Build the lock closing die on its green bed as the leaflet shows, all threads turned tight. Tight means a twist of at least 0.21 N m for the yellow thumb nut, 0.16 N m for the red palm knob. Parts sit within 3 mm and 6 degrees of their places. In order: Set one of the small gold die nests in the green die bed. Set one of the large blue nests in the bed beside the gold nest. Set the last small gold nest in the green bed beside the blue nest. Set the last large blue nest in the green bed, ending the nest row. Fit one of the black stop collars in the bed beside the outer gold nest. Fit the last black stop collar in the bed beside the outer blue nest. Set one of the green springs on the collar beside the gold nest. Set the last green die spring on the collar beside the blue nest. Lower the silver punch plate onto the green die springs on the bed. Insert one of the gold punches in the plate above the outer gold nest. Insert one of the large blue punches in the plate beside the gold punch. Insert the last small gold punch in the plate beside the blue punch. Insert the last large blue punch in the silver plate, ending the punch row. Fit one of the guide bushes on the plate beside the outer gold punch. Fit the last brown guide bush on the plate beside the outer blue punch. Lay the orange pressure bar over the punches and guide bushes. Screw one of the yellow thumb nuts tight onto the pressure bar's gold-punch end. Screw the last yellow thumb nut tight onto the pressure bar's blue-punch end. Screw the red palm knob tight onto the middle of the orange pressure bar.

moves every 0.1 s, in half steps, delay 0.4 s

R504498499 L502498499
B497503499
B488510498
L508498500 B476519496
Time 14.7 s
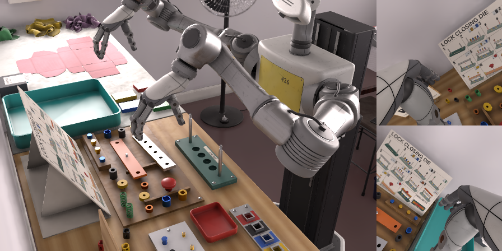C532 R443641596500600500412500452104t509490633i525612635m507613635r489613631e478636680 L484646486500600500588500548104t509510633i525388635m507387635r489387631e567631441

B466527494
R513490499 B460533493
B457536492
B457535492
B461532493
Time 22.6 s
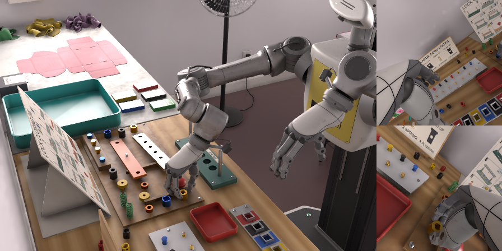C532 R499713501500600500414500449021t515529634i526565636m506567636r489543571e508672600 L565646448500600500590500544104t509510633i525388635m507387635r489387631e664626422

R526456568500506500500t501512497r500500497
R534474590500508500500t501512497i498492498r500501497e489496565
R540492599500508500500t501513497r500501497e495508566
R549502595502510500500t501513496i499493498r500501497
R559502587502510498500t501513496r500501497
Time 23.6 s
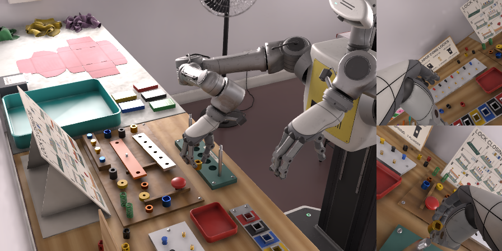C532 R512704528499600499409499458018t516532634i526566635m507568635r489545562e505668620 L565646448500600500590500544104t509510633i525388635m507387635r489387631e664626422

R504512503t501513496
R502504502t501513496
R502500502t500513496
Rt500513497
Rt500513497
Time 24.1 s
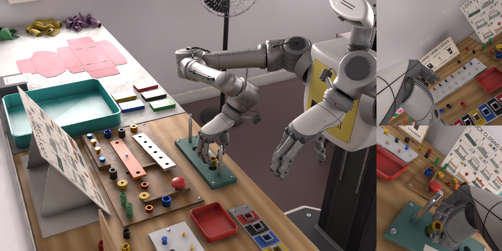C532 R523708535500600500408500462018t516532634i526566635m507568635r489547560e505662621 L565646448500600500590500544104t509510633i525388635m507387635r489387631e664626422

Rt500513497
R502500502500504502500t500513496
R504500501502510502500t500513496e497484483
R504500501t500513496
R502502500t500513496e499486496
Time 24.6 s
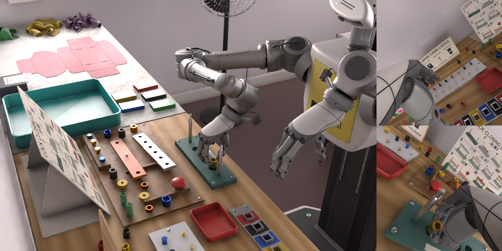C532 R523708535500600500408500462018t516532634i526566635m507568635r489547560e505663621 L565646448500600500590500544104t509510633i525388635m507387635r489387631e664626422

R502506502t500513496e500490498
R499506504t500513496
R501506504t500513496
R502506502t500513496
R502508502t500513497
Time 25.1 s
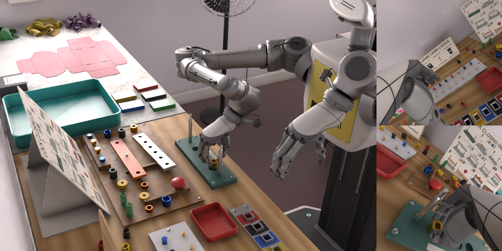C532 R523709535499600501406500466018t516532634i526566635m507568635r489547560e504660618 L565646448500600500590500544104t509510633i525388635m507387635r489387631e663626422

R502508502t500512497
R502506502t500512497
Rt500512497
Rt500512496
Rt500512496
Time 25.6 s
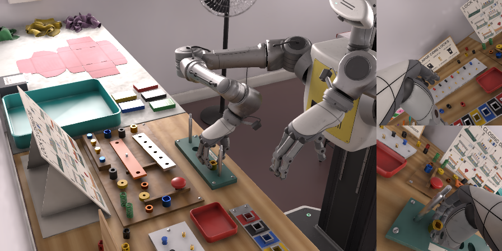C532 R523711535499600501406499466018t516533634i526567635m507568635r489547560e505660619 L565646448500600500590500544104t509510633i525388635m507387635r489387631e664626422

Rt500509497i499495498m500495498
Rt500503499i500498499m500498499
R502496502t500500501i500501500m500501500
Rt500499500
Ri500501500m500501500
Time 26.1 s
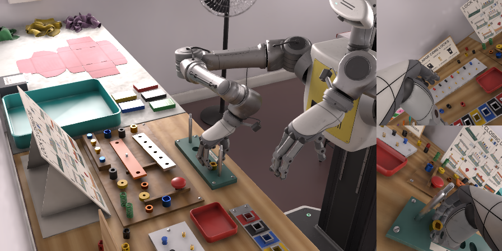C532 R523712535499600501406500466018t516533634i526566635m507568635r489547560e505661619 L565646448500600500590500544104t509510633i525388635m507387635r489387631e664626422

Rt500499500i500501500m500501500
Rt500497500i500503500m500503500
hold
R500488502i500504500m500503500r500499501
R500468502t499495500i500507500m500505500r500498505
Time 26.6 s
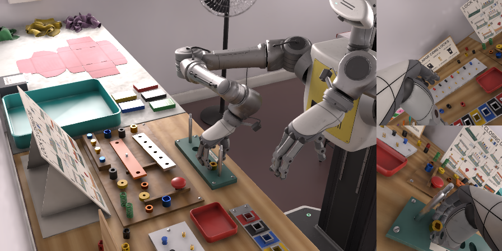C532 R523712535499600501406500466022t515531634i526568635m507569635r489547560e505660619 L565646448500600500590500544104t509510633i525388635m507387635r489387631e664626422

R480460490t499495500i500508500m500506500r500497507e498448498
R448470472r500497507e498450498
R426482453500498500500r500499506e500482492
R422490440e498502477
R428492429498498500500r500500503e500502459
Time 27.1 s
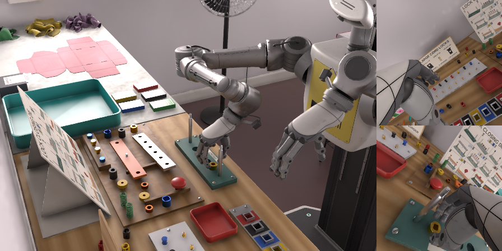C532 R523709535499600501406499466030t515527634i526573635m507574635r489546562e504658618 L565646448500600500590500544104t509510633i525388635m507387635r489387631e664626422

R436492418496498499500
R441494413
R443494414498498502500
R448494421498496502500
R454496430
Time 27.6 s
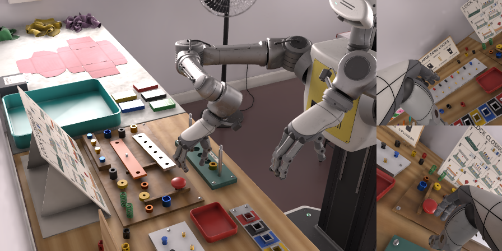C532 R505704521500600502406501465039t514523634i526579635m507579635r489544570e504652613 L565646448500600500590500544104t509510633i525388635m507387635r489387631e663627422

R467504449
R481516470
R490520486
R498516498
R502510502
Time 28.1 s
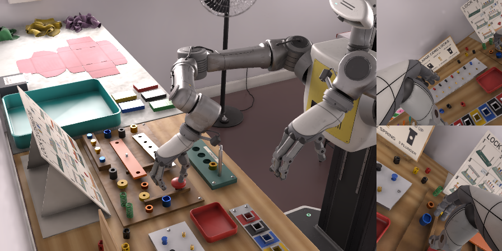C532 R490703498501600502407501463040t514523634i526579635m507579635r489543571e507651595 L565646448500600500590500544104t509510633i525388635m507387635r489387631e663627422

hold
hold
hold
R500508502t501503500i500496500m500496500
R502520502t501505500i500495500m500495500
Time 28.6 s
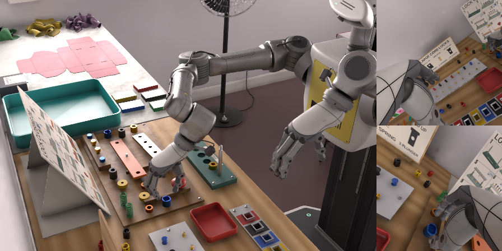C532 R487707494500600501407501463040t514523634i526579635m507579635r489543571e508654591 L565646448500600500590500544104t509510633i525388635m507387635r489387631e663626422

R502522502i500495500m500495500
R502518502t501504500i500495500m500495500
R502512502t501503500i500495500m500495500
R502506502t501503500i500495500m500495500
Rt501503500i500495500m500495500
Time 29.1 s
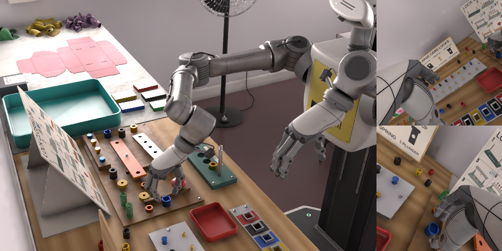C532 R487709493500600501407500463034t514525634i526576635m507576635r489543571e508655591 L565646448500600500590500544104t509510633i525388635m507387635r489387631e663627422

Rt501503500i500495500m500495500
Rt500499500i500495500m500499500
Ri499494500m500500499
R501496504t500503500i499499500m500497499
R501480504t501510498i499498499m500494498r500500498e500500500
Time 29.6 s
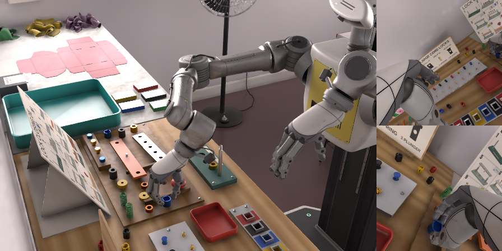C532 R487713493500600501407500463022t515530634i526569635m507569636r489543571e509657591 L565646448500600500590500544104t509510633i525388635m507387635r489387631e663626422

R503458507t501512498r500500497
R514438523t501509498m500496499r500500497
R527430542t501509498i499496499m500495499r500500497
R540450565t501510497i499495498m500494497r500500497
R549478583500502500500t501512497m499493497r500500497
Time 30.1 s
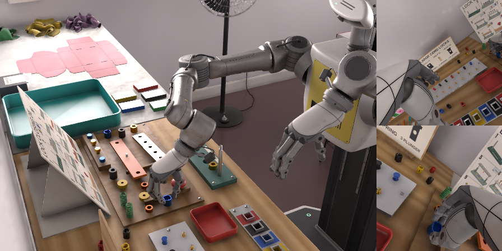C532 R487712494500600501407500463021t515529635i526565636m507567635r489543571e508656591 L565646448500600500590500544104t509510633i525388635m507387635r489387631e663627422

R554496592t501513497i499494498m499492497r500500497
R555502592500502498500t501515496m499492497r500501497e491504568
R558504591t501514496r500501497e494510564
R558502591502502498500t501514496r500501497
R555504592t501514496r500501498
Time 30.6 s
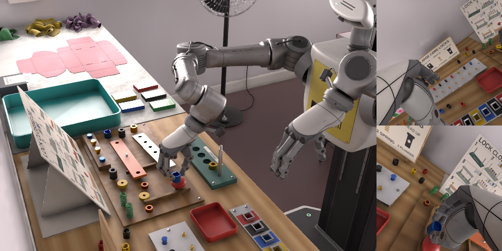C532 R494699504499600500407499463019t515531634i525565635m507567636r489543566e506649603 L565646448500600500590500544104t509510633i525388635m507387635r489387631e663627422

R554506590502502498500t501514496
R546516576t500514496r500502499
R536526558502502498500t500514496
R522532535t500513496
R509530514t500513496
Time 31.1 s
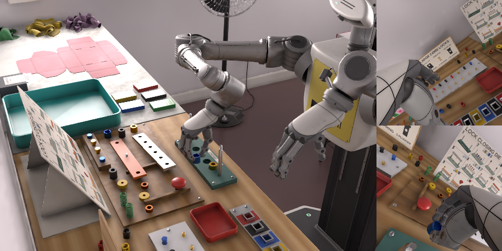C532 R511699531499600499406499465018t515532634i526565635m506566636r489545561e504649622 L565646448500600500590500544104t509510633i525388635m507387635r489387631e664626422

R503524505500500498500t500513496
R502514502500500498500t500514496
R502504502t500513496
R502500502t500513496
Rt500513496
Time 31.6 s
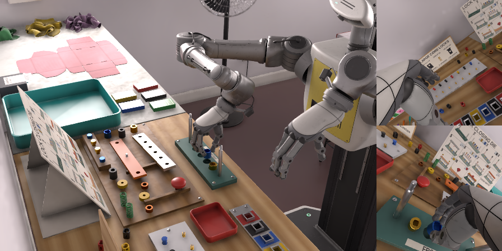C532 R518705544499600500406499466018t515532634i526565635m506566636r489547560e505651631 L565646448500600500590500544104t509510633i525388635m507387635r489387631e664626422

Rt500513497
Rt499513497
R502500500505500507500t499513497
R502502500508500512500t499514496
R502502498506500509500t499514496
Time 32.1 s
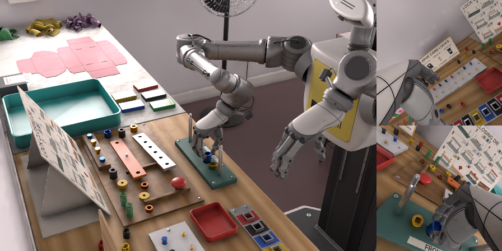C532 R519708544500600500406500466018t515532634i526565635m506566636r489547560e505653631 L565646448500600500590500544104t509510633i525388635m507387635r489387631e664626422

R502504500t499514496
R502506502t499513496m500492496
R501508504t499513496
R502508502t499513496
R502508502t499514496
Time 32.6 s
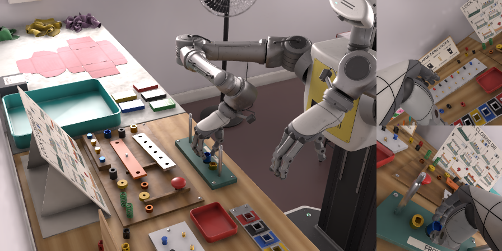C532 R518709544494600504406496466018t515532634i526565635m506566636r489547560e505652627 L565646448500600500590500544104t509510633i525388635m507387635r489387631e664626422

R502508502t499514496
R502506502t499514496
Rt499514496
Rt499514496
R500500502t498514496
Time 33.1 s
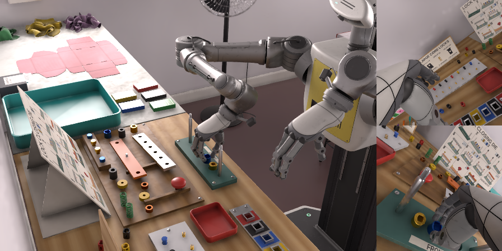C532 R519711544494600505406496466018t515531634i526565635m506566635r489547560e505653627 L565646448500600500590500544104t509510633i525388635m507387635r489387631e664626422

Rt498514496
Rt498514496
Rt498514496
R502498502t499507498i500497499m500496498
Rt500501500i500499500m500499500
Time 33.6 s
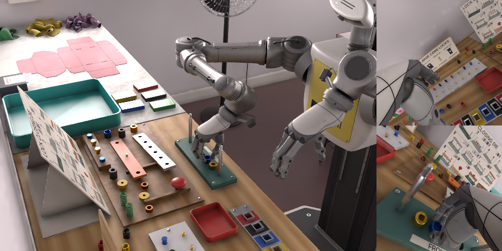C532 R518712544494600505406496466018t515531634i526565635m506566635r489547560e504654627 L565646448500600500590500544104t509510633i525388635m507387635r489387631e664626422

Rt500499500i500501500m500501500
R502498502
Rt500499500i500502500m500501500
Rm500501500
Rt500497500i500503500m500503500
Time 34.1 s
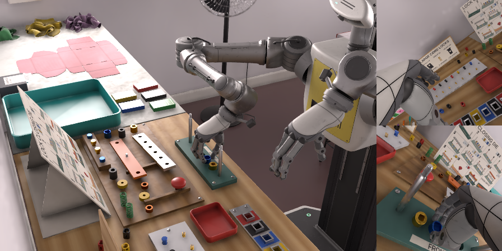C532 R518712544494600505406496466020t515530634i526565636m506567635r489547560e504654627 L565646448500600500590500544104t509510633i525388635m507387635r489387631e664626422

hold
Rt500499500i500504500m500503500r500499503
R499488504t500499500i500505500m500503500r500498506
R497468506t499496500i500507500m500506500r500497507
R479462514500504500500t499495500i500507500m500507500r500498507
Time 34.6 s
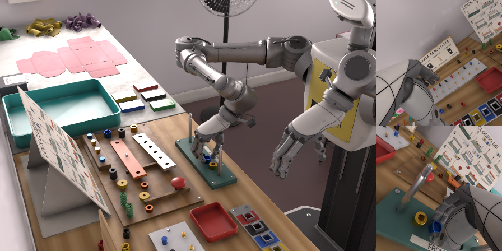C532 R519712544494600505406496466025t515528634i526568635m506570635r489547560e505654627 L565646448500600500590500544104t509510633i525388635m507387635r489387631e664626422

R445472530498510500500t499497500i500505500r500499505
R418484545498512498500
R408492556496514497500
R407494559496514499500r500500501
R410494564498514500500
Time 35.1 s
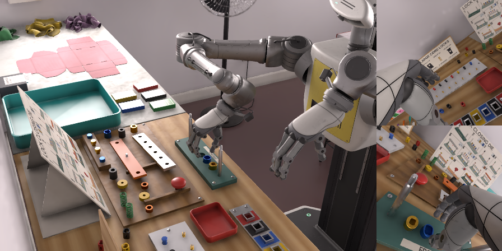C532 R515706546494600505405496468038t514523634i526577635m506577635r489543569e505650629 L565646448500600500590500544104t509510633i525388635m507387635r489387631e664626422

R414496567498516500500
R417496570496516499500
R419494572496514499500
R419494572498514500500
R419496572498514500500
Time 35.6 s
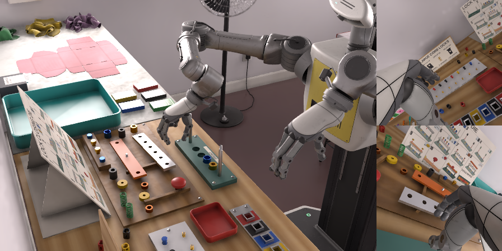C532 R490704561497600503402498481040t514523634i526578635m506579635r489543571e509647650 L565646448500600500590500544104t509510633i525388635m507387635r489387631e664626422

R419494572498514500500
R424494567498514500500
R433496560498512500500
R448502547498510500500
R468514530
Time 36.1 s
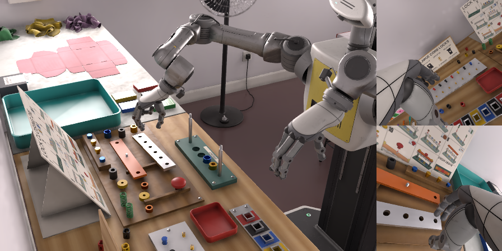C532 R469704579499600501400499493040t514523634i526578635m506579635r489543571e516645665 L565646448500600500590500544104t509510633i525388635m507387635r489387631e664626422

R485520515500502502500
R497516506
R502508500
hold
hold
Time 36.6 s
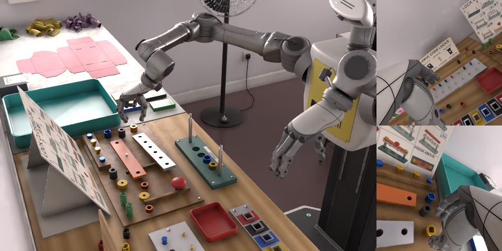C532 R452705594501600500400501503040t514523634i526578635m506579635r489543571e519645670 L565646448500600500590500544104t509510633i525388635m507387635r489387631e664626422

hold
hold
hold
R502498498
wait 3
R502510500t500503500i500496500m500497500
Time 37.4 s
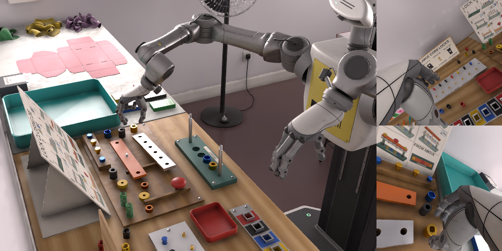C532 R452707594500600500400500503040t514523634i526578635m506579635r489543571e519646670 L565646448500600500590500544104t509510633i525388635m507387635r489387631e664626422

R502520500t501505500i500495500m500495500
R502522500i500495500
R502518500t501504500i500495500m500495500
R502512500t501504500i500495500m500495500
R502506500i500495500m500495500
R502502502t501504500i500494500m500495500
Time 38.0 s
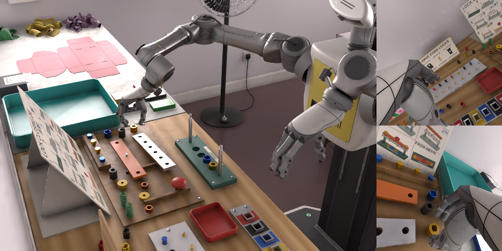C532 R452709593500600500400500503037t514524634i526576636m506577635r489543571e519647670 L565646448500600500590500544104t509510633i525388635m507387635r489387631e664626422

Rt500499500i500494500m500495500
Ri500494500m501500500
Rt500502499i499499499m500499499
R502496500t501510498i499498499m500497499r500500498
R504478499t501514497i499498498m500495498r500500497
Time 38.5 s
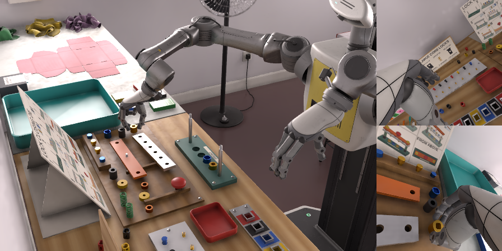C532 R452713593500600500400500503022t515530634i526568636m506569636r489543571e519649670 L565646448500600500590500544104t509510633i525388635m507387635r489387631e664626422

R507458495t501510498r500500497
R527452479t501509498i499495499r500500497
R551456459t501509498m499494498r500500497
R568472442t501511497i499494498m499494497r500500497
R578490434t501513497i499494498m500493497r500500497
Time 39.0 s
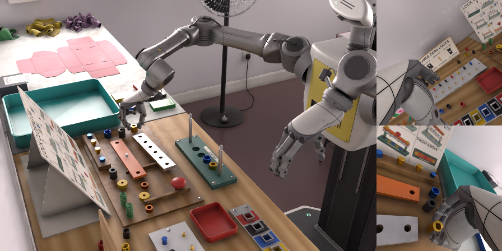C532 R452713593500600500400500503019t515531634i526565635m507568636r489543570e519648670 L565646448500600500590500544104t509510633i525388635m507387635r489387631e664626422

R580500432500498500500t501514496i499494498m500493497r500501497
R580500434t501514496r500501497
R580500434500498498500t501513496r500501497
R580500432t501513497r500501498
R582500434502498498500t500513497i499493498
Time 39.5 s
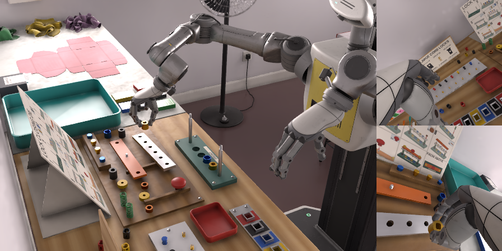C532 R466703581500600500400500503018t515532634i526565635m506567635r489543565e516645665 L565646448500600500590500544104t509510633i525388635m507387635r489387631e664626422

R585498439t500513497r500502499
R589498450500498500500t500513496
R591500463500496500500t500513496i499494498
R584502478t500513496e489488449
R572504487t500513496e495466452
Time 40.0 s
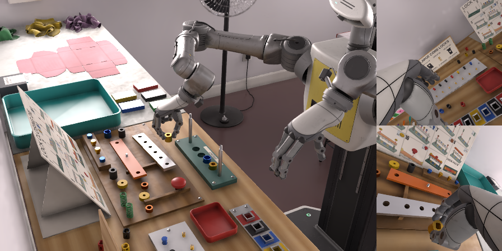C532 R486704565500600500400500502018t516532634i526565635m507567635r489545561e509647650 L565646448500600500590500544104t509510633i525388635m507387635r489387631e664626422

R550510495t500513496e496470469
R527518499t500513496e498490481
R510518500t500513497
R504514503t500513497
R500504502t500513497
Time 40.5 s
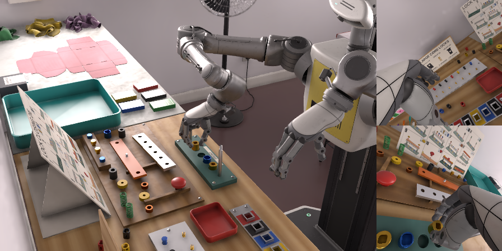C532 R511705553499600500400499500018t516532634i526565635m507567635r489547560e506645633 L565646448500600500590500544104t509510633i525388635m507387635r489387631e663627422

Rt500513496
R502498502t500513496
Rt500513496
Rt500513496
Rt500513496
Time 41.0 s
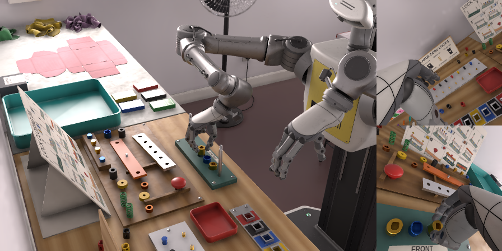C532 R514709553500600500400500500018t515532634i526565635m507567635r489547560e505645631 L565646448500600500590500544104t509510633i525388635m507387635r489387631e663627422

Rt500513496
R499498504t500513496
Rt499513497
R502498502t499513497
Rt499513497
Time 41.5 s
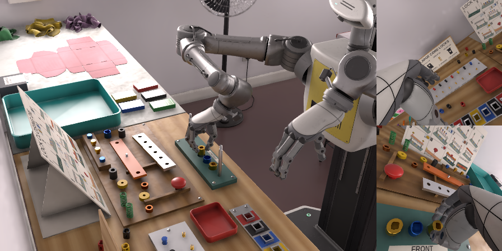C532 R514709553500600500400500500018t516532634i526565635m507567635r489547560e505645631 L565646448500600500590500544104t509510633i525388635m507387635r489387631e663627422

Rt499513496
R502500502500496500500t499513496
R502502502500488502500t499513496
R502502502499488504500t499513496
R502502502500494502500t499513496
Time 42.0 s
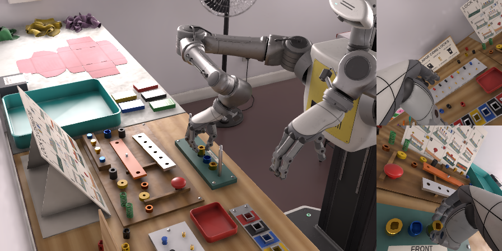C532 R514709553500600500400500500018t515532634i526565635m507567635r489547560e505645631 L565646448500600500590500544104t509510633i525388635m507387635r489387631e663627422

R502504500t499513496
R502506500t499513496
R502508502t499513496
R500508502t499513496
R500506502t499513497
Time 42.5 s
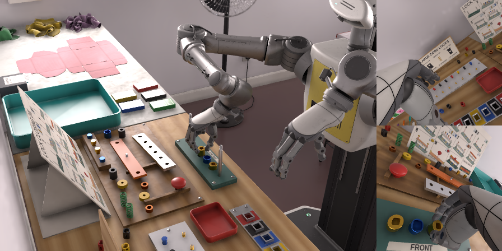C532 R514710553498600500400498493018t516532634i526565635m507567635r489547560e505645632 L565646448500600500590500544104t509510633i525388635m507387635r489387631e663627422

R502506502t499513497
R502506502t499513497
R502502502t499513496
Rt499513496
Rt499513496
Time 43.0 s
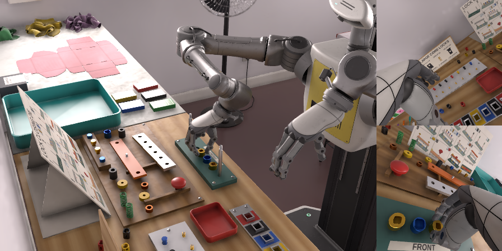C532 R514712553498600500400498493018t516532634i526565635m507567635r489547560e505646632 L565646448500600500590500544104t509510633i525388635m507387635r489387631e663627422

Rt499513496
Rt499507499i499497499m500497499
R502498502t500500501i500499500m500499500
Rt500499500i500501500m500501500
hold
Rt500500499i500501500m500501500
Rt500499500i500501500m500501500
Rt500497500i500504500m500503500
Ri500503500
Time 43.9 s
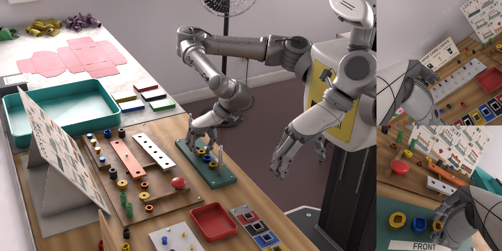C532 R514713553498600500400498493020t515531635i526565636m507568635r489547560e505646632 L565646448500600500590500544104t509510633i525388635m507387635r489387631e663627422

Ri500503500r500499502
R500490502i500504500m500502500r500498505
R497470504t499496500i500507500m500505500r500497507
R480462510500498500500t499495500i500508500m500507500r500498507
R445472522502494500500t499496500r500499505
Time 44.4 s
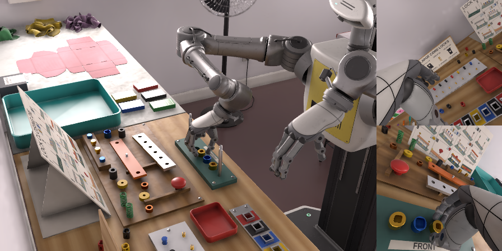C532 R514713553498600500400498493027t515527634i526569636m507571635r489547560e505646632 L565646448500600500590500544104t509510633i525388635m507387635r489387631e663627422

R419484531504490501500r500500504
R407490537504488501500
R403494536504486501500
R403496536504486503500
R403496538504488503500
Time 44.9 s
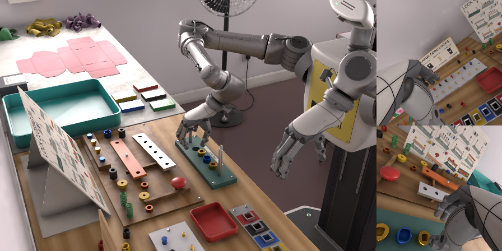C532 R506706556498600502401498490039t514523634i526578636m507578635r489543569e507642638 L565646448500600500590500544104t509510633i525388635m507387635r489387631e663627422

R403494538504488503500
R403494536504488503500
R403496536504488503500
R403496536504486503500
R403496536504486503500
